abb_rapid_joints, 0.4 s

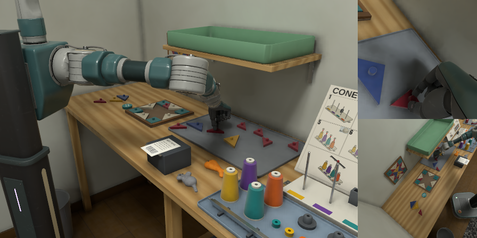R joints 80 100 -103 105 62 -33 37, 430 -521 32, 1 0 -100, 96 -27 1, 1, tips 15 35 125, 16 59 127, 6 43 74, -10 40 66, -21 39 60. Torso joints 653. Base. Camera -732 -727 558, 88 28 -39, 29 -96 -3
MoveAbsJ [79.7,100.2,-102.8,104.8,61.7,-33.3,36.7], vmax, fine, tool0;
g_MoveTo 1.2;
Set_thumb [14.7,34.9,125.3];
Set_index [15.9,58.8,126.6];
Set_middle [6.4,43.4,73.9];
Set_ring [-10.1,40.0,65.9];
Set_little [-21.5,38.9,59.8];
Set_torso [653.3];
Set_base [0.0,0.0,0.0];

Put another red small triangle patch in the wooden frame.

MoveAbsJ [80.1,100.6,-101.7,105.3,62.9,-34.6,35.4], vmax, fine, tool0;
g_MoveTo 0.0;
Set_thumb [15.7,43.8,121.3];
Set_index [16.8,49.7,122.5];
Set_middle [6.4,43.4,70.9];
Set_ring [-10.1,40.0,62.9];
Set_little [-20.5,38.9,56.8];
Set_base [-0.1,0.1,0.0];
